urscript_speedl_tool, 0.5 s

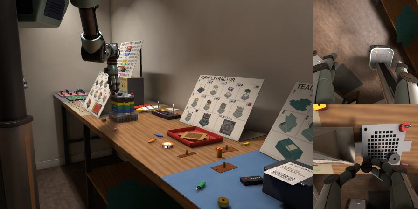R -258 173 1429, 0 100 0, 54 0 -84, 24, tips 0 -21 145, 12 21 147, -12 20 146. L -759 129 1278, 0 100 0, 99 0 -14, 126, tips 0 75 145, 12 -74 147, -12 -74 147. Base. Camera 350, 0 18 98, 100 0 0

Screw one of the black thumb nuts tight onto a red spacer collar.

speedl(in_tool([-0.002, 0.003, 0.000, 0.00, 0.01, -2.14]), a=5) # right
rq_move(203) # right
set_thumb([0.000, -0.002, 0.000]) # right
set_index([0.000, 0.000, 0.000]) # right
set_middle([0.000, 0.000, 0.000]) # right
speedl(in_tool([0.000, 0.000, 0.000, 0.00, 0.00, 0.00]), a=5) # left
rq_move(0) # left
set_thumb([0.000, 0.000, 0.000]) # left
set_index([0.000, 0.000, 0.000]) # left
set_middle([0.000, 0.000, 0.000]) # left
set_base([0.000, 0.000, 0.000])
